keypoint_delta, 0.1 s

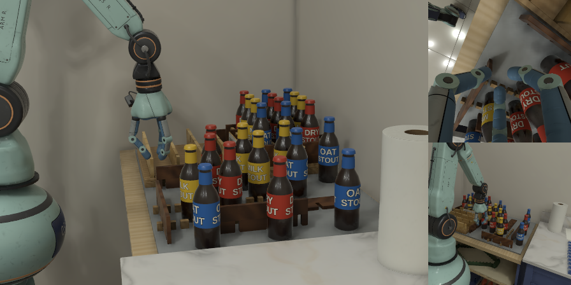R -147 377 1382, 5 100 4, 98 -6 19, 26, tips 0 -21 147, 18 10 147, -18 10 147. Base. Camera 511, -1 25 97, 100 3 0

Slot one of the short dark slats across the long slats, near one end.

R508501439503501497512498498t500500500i500500500m500500500
